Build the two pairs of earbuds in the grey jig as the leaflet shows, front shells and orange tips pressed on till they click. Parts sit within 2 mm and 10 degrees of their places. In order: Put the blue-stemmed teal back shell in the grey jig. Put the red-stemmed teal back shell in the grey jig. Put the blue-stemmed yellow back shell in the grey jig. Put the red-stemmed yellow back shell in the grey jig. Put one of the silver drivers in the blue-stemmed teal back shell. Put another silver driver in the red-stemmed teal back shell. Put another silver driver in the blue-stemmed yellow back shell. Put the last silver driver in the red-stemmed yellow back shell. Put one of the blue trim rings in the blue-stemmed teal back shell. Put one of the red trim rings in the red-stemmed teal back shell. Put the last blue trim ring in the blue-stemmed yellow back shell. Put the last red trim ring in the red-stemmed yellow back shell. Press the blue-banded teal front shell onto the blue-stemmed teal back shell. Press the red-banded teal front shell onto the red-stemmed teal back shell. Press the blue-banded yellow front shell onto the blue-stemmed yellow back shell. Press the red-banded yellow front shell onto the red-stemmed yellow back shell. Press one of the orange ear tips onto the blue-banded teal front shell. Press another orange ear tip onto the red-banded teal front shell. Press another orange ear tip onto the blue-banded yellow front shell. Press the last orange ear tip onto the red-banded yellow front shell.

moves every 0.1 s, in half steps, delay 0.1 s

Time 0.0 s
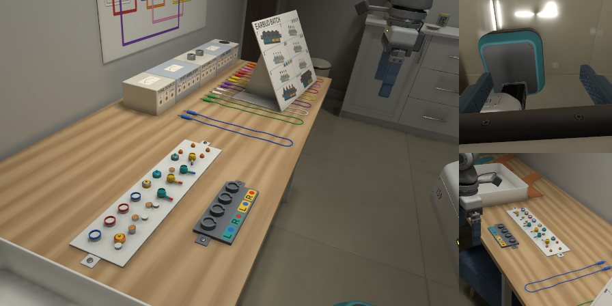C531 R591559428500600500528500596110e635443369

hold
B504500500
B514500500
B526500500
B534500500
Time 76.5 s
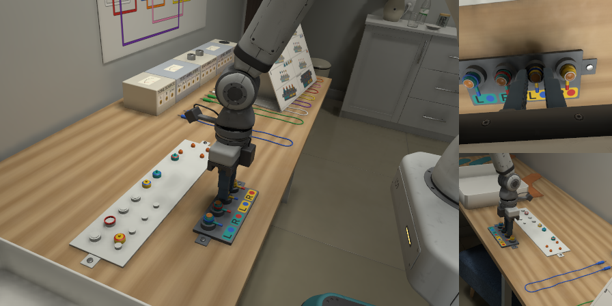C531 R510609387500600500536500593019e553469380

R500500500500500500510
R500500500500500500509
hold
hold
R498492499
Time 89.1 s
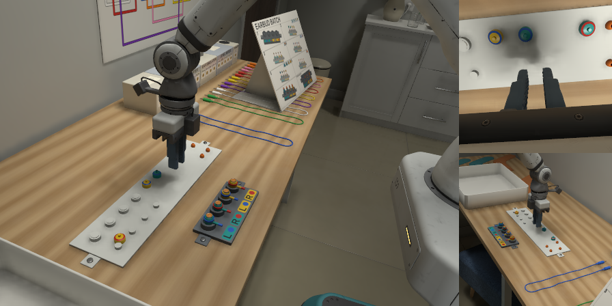C531 R480604403501600500536500593017e544480388

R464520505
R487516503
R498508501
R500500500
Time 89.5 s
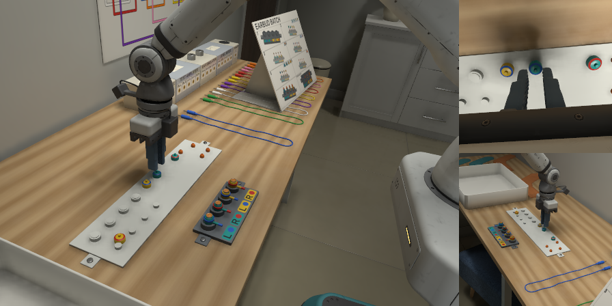C531 R471608404501600500536500593017e538488389

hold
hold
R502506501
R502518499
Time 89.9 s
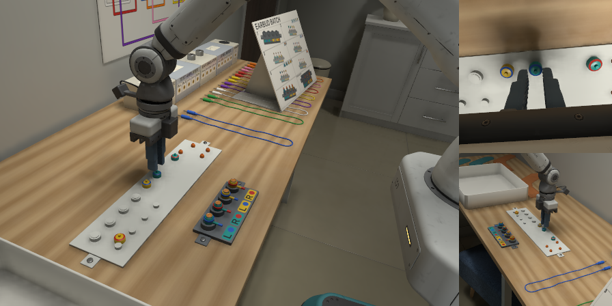C531 R471608404501600500536500593017e538488389

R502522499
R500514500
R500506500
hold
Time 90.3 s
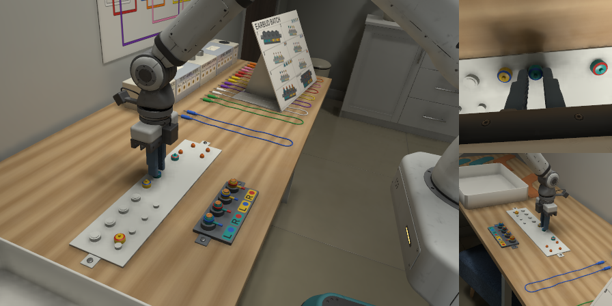C531 R471612404501600500536500593017e537490389

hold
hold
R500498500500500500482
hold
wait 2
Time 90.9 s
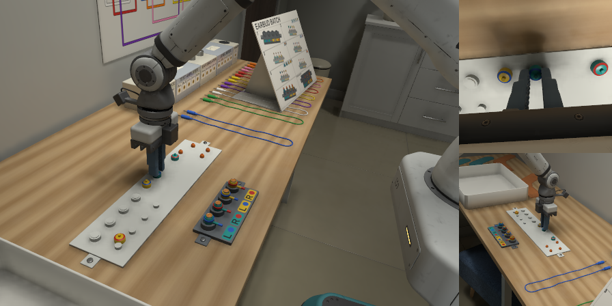C531 R471612404501600500536500593009e537490389

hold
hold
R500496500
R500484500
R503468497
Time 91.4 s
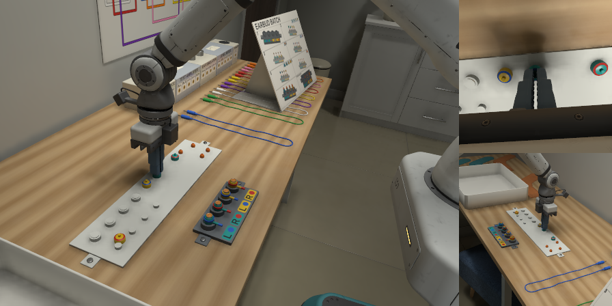C531 R471611404501600500536500593004e537490389

R514450485
R528442470
R544454449
R559476433
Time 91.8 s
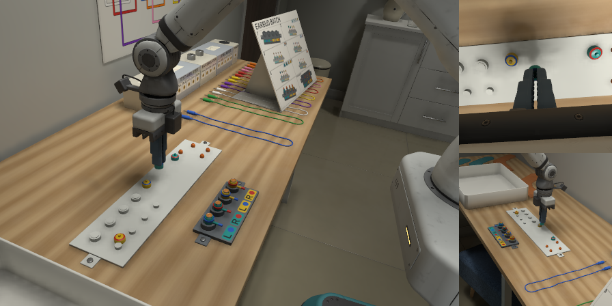C531 R474602401500600500536500593004e542482387

R565492424
R567498424
R567500424
R565500426
